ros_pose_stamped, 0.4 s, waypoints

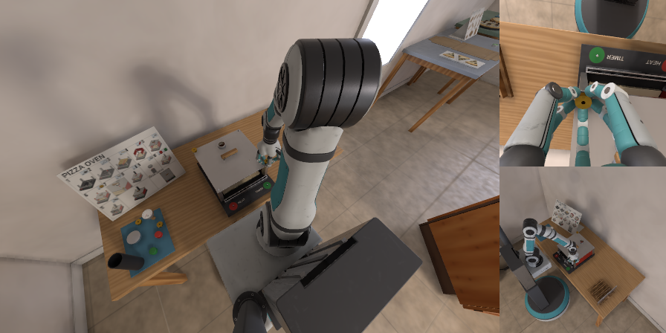R 367 -182 180, 0 0 -100, 71 70 0, 24, tips 0 -20 147, 19 -8 147, 12 17 148, -12 17 147, -19 -6 147. Base. Camera 1 148 845, 48 -30 -83, -53 -85 0
pose: {position: {x: 0.3671, y: -0.1820, z: 0.1802}, orientation: {x: 0.388, y: 0.922, z: -0.002, w: 0.002}}
gripper: {position: 0.0245}
thumb: {thumb_x: 0.0000, thumb_y: -0.0198, thumb_z: 0.1466}
index: {index_x: 0.0194, index_y: -0.0077, index_z: 0.1474}
middle: {middle_x: 0.0122, middle_y: 0.0166, middle_z: 0.1475}
ring: {ring_x: -0.0117, ring_y: 0.0165, ring_z: 0.1470}
little: {little_x: -0.0190, little_y: -0.0061, little_z: 0.1470}
base: {forward: 0.0000, left: 0.0000, turn_left: 0.000}

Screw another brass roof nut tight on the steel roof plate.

pose: {position: {x: 0.3677, y: -0.1814, z: 0.1807}, orientation: {x: 0.741, y: 0.671, z: 0.002, w: 0.000}}
gripper: {position: 0.0205}
thumb: {thumb_x: 0.0000, thumb_y: -0.0192, thumb_z: 0.1462}
index: {index_x: 0.0174, index_y: -0.0037, index_z: 0.1453}
middle: {middle_x: 0.0092, middle_y: 0.0146, middle_z: 0.1455}
ring: {ring_x: -0.0108, ring_y: 0.0146, ring_z: 0.1461}
little: {little_x: -0.0185, little_y: -0.0059, little_z: 0.1473}
